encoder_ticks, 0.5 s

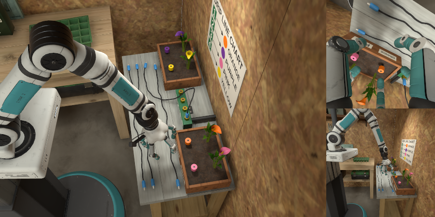R joints -14 36 120 -35 14 -23, 548 89 181, 24 -8 -97, 33 94 1, 97, tips 0 -57 146, 53 -18 147, 33 45 146, -33 45 147, -54 -18 147. Torso joints 871. Base. Camera 573 -483 1342, -1 54 -84, 100 0 -2
1886,2461,3413,1650,2203,1785,97,0,-57,146,53,-18,147,33,45,146,-33,45,147,-54,-18,147,871,0,0,2048

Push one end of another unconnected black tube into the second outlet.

1882,2552,3299,1520,2444,1700,139,0,-80,147,75,-24,146,46,64,147,-46,64,147,-75,-25,146,871,0,0,2048
